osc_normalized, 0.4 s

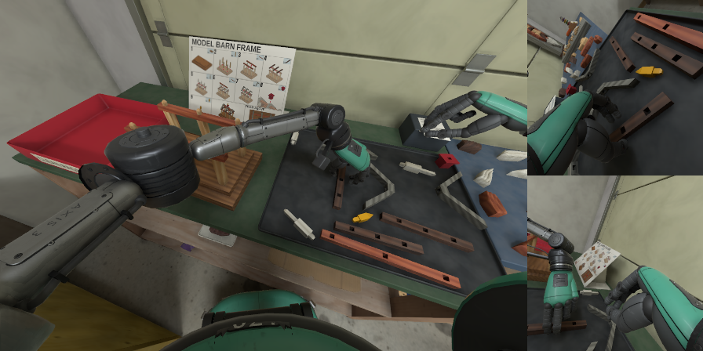R 439 -420 201, 30 56 -77, 71 41 57, 0, tips 15 37 122, 24 50 126, 5 49 125, -10 42 57, -21 41 52. L 439 -276 39, 19 -9 -98, 43 90 0, 36, tips 15 -21 125, 24 -73 125, 6 -72 126, -10 -41 66, -22 -39 59. Base. Camera 136 -7 446, 62 -6 -78, -9 -100 1

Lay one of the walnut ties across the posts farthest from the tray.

[0.000, 0.000, 0.000, 0.000, 0.000, 0.000, 1.00, 0.011, 0.141, -0.059, -0.024, -0.075, -0.036, 0.000, -0.071, -0.046, -0.001, 0.007, -0.013, 0.002, 0.007, -0.011, 0.003, -0.005, -0.079, 0.000, 0.000, 0.000, 0.24, 0.000, 0.000, 0.000, 0.000, 0.000, 0.000, 0.000, 0.000, 0.000, 0.000, 0.000, 0.000, 0.000, 0.000, 0.000, 0.000, 0.000, 0.000]
